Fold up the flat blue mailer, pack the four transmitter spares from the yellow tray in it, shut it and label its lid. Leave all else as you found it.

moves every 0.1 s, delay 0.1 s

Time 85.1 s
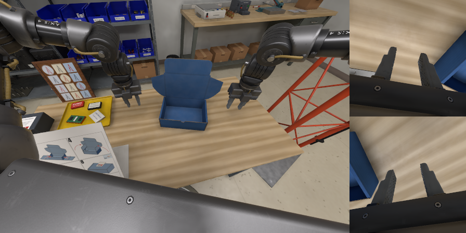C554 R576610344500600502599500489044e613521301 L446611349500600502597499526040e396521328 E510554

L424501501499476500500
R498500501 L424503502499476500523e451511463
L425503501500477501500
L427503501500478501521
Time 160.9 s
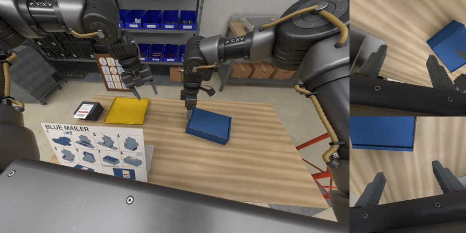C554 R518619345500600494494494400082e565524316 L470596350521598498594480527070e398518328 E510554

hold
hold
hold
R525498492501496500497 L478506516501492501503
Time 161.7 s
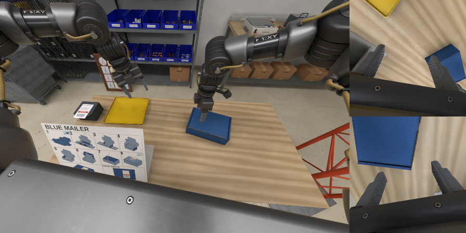C554 R536617339499600497504497400073e581521313 L453601361518598504587482546080e392522326 E510554

R566497477502488500497e559488474 L433520531503477502504
R565498477501487500500 L431521529504477501500
R566499477501487499497 L429522527504476501503e473516483
R567499477500486499500 L430522524504477501500e474515482
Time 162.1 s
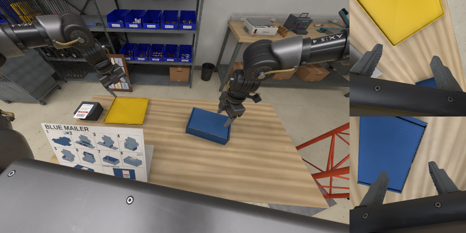C554 R561616330499600500521500402067e605516303 L428609373514598513570481569087e380529320 E510554

R568501477500486500500 L430522520504477500503e475516481
R567502477499485500500e558516458 L429523512505478500500e471519477
R567502476500485500495e557521455 L427523502505479500503e470520470
R566502476500484499500 L428522493505480499500e468519467
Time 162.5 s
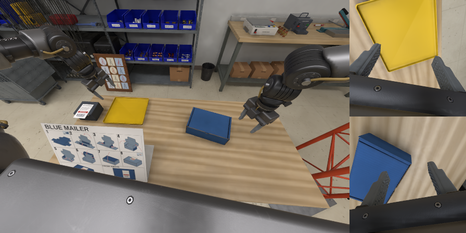C554 R587617321499600500539500408062e627517288 L401617379509597521546477586093e370535313 E510554

R567504476500484499500 L428521486505481498500
R567505477500483499500 L429521479504483498500
R562505478500484500500 L430520475504484498505
R541503485500489500500 L434520471504484498500
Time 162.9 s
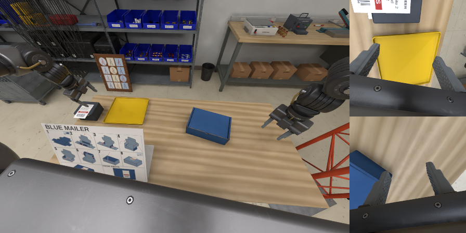C554 R613619312499600500558501419062e644524269 L374626374506596528524472593098e358543299 E510554

R518502493500495499497 L439519471504486499500
L459513480503491499500
L481507492
L497501500500499500500
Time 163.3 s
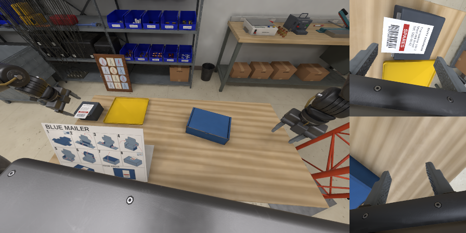C554 R620619309500600501564500423059e650527261 L354632365503594533509467594098e350550284 E510554

hold
hold
hold
hold
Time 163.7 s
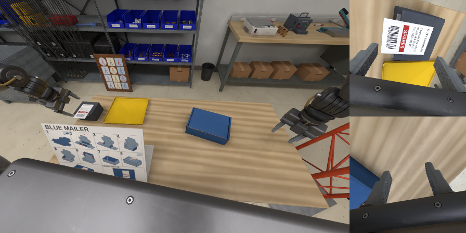C554 R620619309500600500564500423059e649527261 L354632365503595532508468594098e349550283 E510554

R499499500
hold
hold
hold
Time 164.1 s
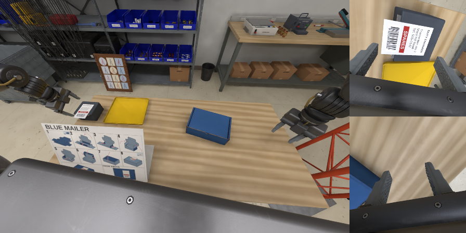C554 R620619309500600500564500423059e649527261 L354632365503595532508468594098e349550283 E510554

hold
L498512500
L498525501
L498533501
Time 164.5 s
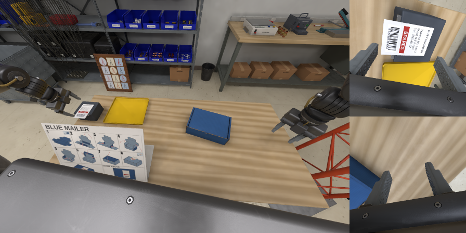C554 R620619309500600500564500423059e649527261 L354634365503595532508468594098e349550284 E510554

L500532503
L500531503
L501529503
L501520506
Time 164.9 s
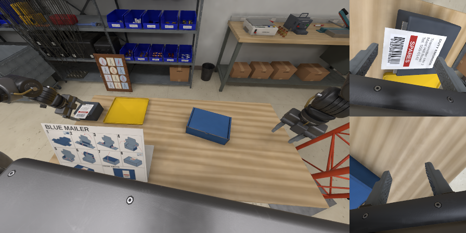C554 R620619309500600500564500423059e649527261 L353647366503595532508468594098e351553288 E510554

L502508510
L501501509
L501498505
L499493500
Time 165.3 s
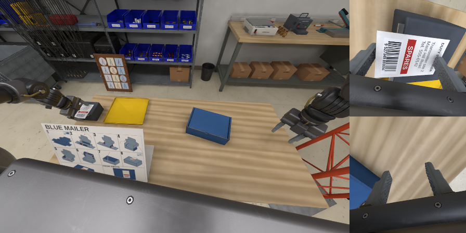C554 R620619309500600500564500423059e649527261 L354651369503595532508468594098e353554292 E510554

L499486499
L499482499
L500483500
L501486501
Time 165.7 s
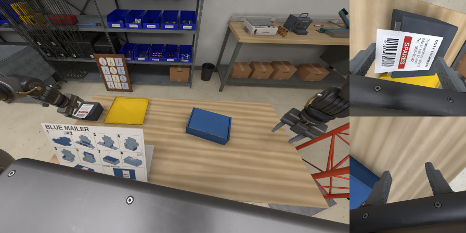C554 R620619309500600500564500423059e649527261 L354646369503595532508467594098e353553291 E510554

L501489502
L500491503
L500492504
L501492505
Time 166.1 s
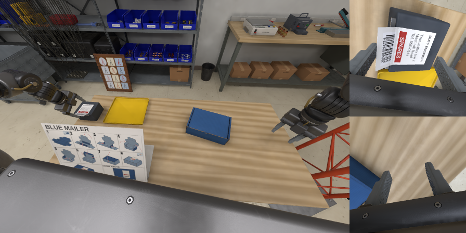C554 R620619309500600500564500423059e649527261 L354641370503595532508467594098e352552290 E510554

L501493505500500500460
L501496503500500500460
L500499499500500500460
L499502494500500500460
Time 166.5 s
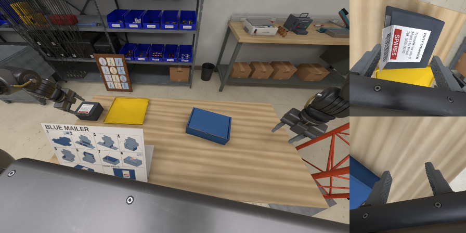C554 R620619309500600500564500423059e649527261 L354639371503595532508468594077e353551291 E510554

L499504490500500500460
L499505488500500500460
L499505488500500500460
L499505488
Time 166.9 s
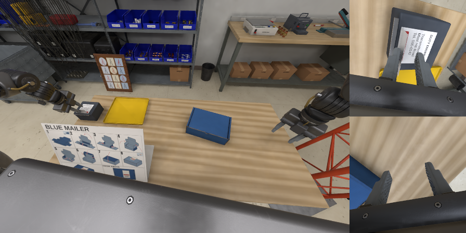C554 R620619309500600500564500423059e649527261 L354641368503595532508468594019e351552289 E510554

L499505489
L499504494
L499502499
L500492505501500500500
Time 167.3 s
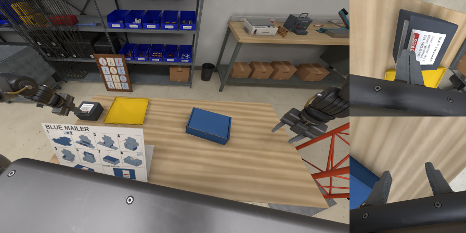C554 R620619309500600500564500423059e649527261 L353642364503595533508467594000e350552285 E510554

L501482511503500500500
L501475515504500499500
L501473516505500499500
L501473515505500499500
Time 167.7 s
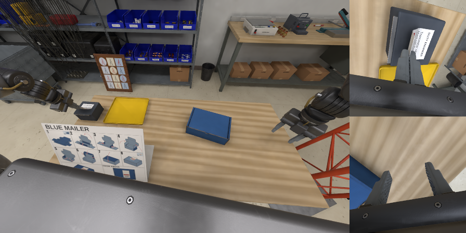C554 R620619309500600500564500423059e649527261 L354635368503593536508464593000e350551285 E510554

L502473514505500500500
L501472512505500500500
L501472511505500500500
L500471510504500500500
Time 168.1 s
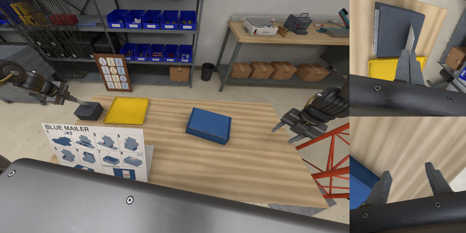C554 R620619309500600500564500423059e649527261 L354625373504591542508458590000e350550284 E510554

L501473508503500500500
L501482505
hold
L500499501
